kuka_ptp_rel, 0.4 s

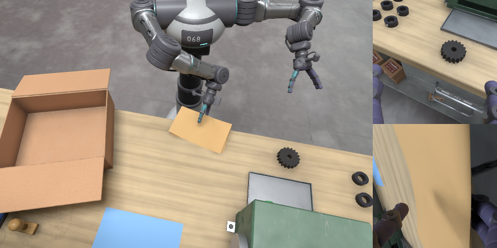R joints 101 -10 57 97 61 94 142, 357 -3 23, 69 -38 -61, -53 30 -79, 42, tips 0 -28 96, 8 25 97, -8 25 97. L joints 109 94 85 132 58 62 -39, 354 319 171, 82 7 -58, 9 -100 0, 83, tips 0 49 96, 8 -50 97, -8 -50 97. Torso joints 343. Camera 794 -112 743, -51 6 -86, 9 100 2

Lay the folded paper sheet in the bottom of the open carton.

R: PTP_REL {A1 1.74, A2 0.79, A3 1.38, A4 1.00, A5 1.10, A6 0.55, A7 -0.96}
R: GRIP(27.8)
R: SET_thumb({thumb_x 0.0, thumb_y 7.5, thumb_z 0.0})
R: SET_index({index_x 0.0, index_y -5.7, index_z 0.1})
R: SET_middle({middle_x 0.0, middle_y -5.6, middle_z 0.1})
